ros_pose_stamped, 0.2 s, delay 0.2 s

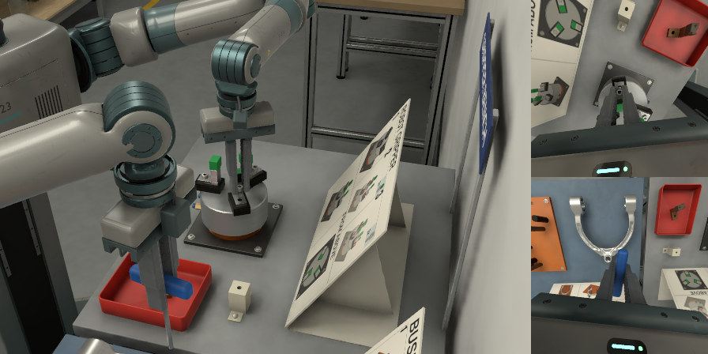R 660 -227 275, 0 1 -100, -14 99 1, 17. L 508 156 151, 0 0 -100, -67 -74 0, 12. Base. Camera 1092 -637 877, -45 68 -58, 84 55 0
right_pose: {position: {x: 0.6601, y: -0.2268, z: 0.2746}, orientation: {x: 0.068, y: -0.998, z: -0.004, w: 0.001}}
right_gripper: {position: 0.0173}
left_pose: {position: {x: 0.5076, y: 0.1559, z: 0.1510}, orientation: {x: 0.934, y: -0.359, z: 0.000, w: 0.001}}
left_gripper: {position: 0.0116}
base: {forward: 0.0000, left: 0.0000, turn_left: 0.000}

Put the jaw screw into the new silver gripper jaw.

right_pose: {position: {x: 0.6602, y: -0.2269, z: 0.2747}, orientation: {x: 0.068, y: -0.998, z: -0.004, w: 0.001}}
right_gripper: {position: 0.0000}
left_pose: {position: {x: 0.5069, y: 0.1551, z: 0.1487}, orientation: {x: 0.933, y: -0.359, z: 0.000, w: 0.001}}
left_gripper: {position: 0.0003}
base: {forward: -0.0001, left: 0.0000, turn_left: 0.000}
